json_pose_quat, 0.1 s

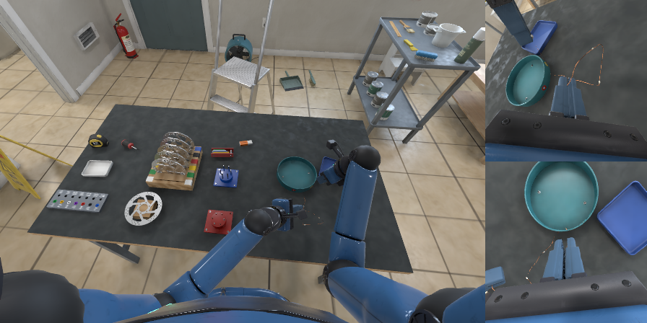R 538 -279 925, 28 20 -94, 57 -82 0, 7. L 427 -182 899, 47 -67 -58, -81 -7 -58, 2. Base. Camera 106 2 1611, 59 2 -81, 4 -100 0
{"right": {"position": [0.538, -0.279, 0.925], "rotation": [0.053, -0.939, -0.296, -0.166], "gripper": 0.007}, "left": {"position": [0.427, -0.182, 0.899], "rotation": [0.040, 0.570, -0.681, 0.458], "gripper": 0.002}, "base": [0.000, 0.000, 0.000]}

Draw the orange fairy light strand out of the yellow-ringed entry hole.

{"right": {"position": [0.536, -0.279, 0.930], "rotation": [0.051, -0.939, -0.296, -0.166], "gripper": 0.000}, "left": {"position": [0.426, -0.182, 0.899], "gripper": 0.000}}
